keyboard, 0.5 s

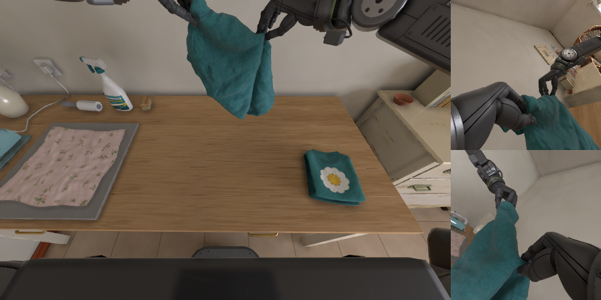R 83 150 438, -55 76 35, -65 -65 41, 0, tips 11 30 105, 18 43 106, 2 42 107, -10 38 103, -24 40 92. L -58 102 391, 55 78 29, -61 61 -50, 0, tips 14 -30 106, 18 -42 106, 3 -40 107, -10 -38 102, -23 -39 92. Base. Head 0 54. Camera 1403, 0 81 58, 100 0 0

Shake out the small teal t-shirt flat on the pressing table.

R> d1 f1 s1 L> r1 w1 i2 e1 j5
